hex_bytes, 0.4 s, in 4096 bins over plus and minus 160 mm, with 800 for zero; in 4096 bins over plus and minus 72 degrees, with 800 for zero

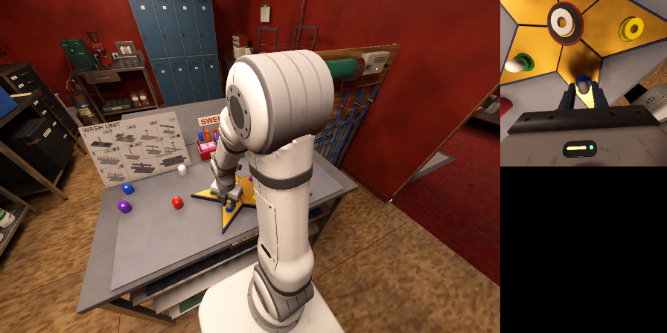R -87 585 401, 0 100 1, 93 1 -37, 30. Base. Camera 1529, 0 68 74, 100 0 0

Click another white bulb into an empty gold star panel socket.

8068117B6800800800B93800800800
